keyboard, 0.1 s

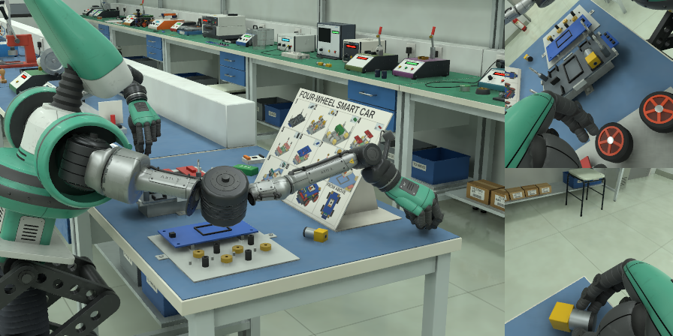R 381 554 1522, 24 88 42, 86 0 -50, 19, tips 15 28 124, 24 61 126, 6 63 125, -10 40 65, -21 39 59. L -316 483 1924, 1 100 0, -45 1 89, 33, tips 15 -23 125, 23 -71 125, 7 -71 126, -10 -40 66, -21 -39 59. Base. Camera 583, 0 27 96, 100 1 0

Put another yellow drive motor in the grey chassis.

R> a5 r12 s1 q2 x15 index 0 -1 0 middle 0 -2 -1 ring 0 0 -1
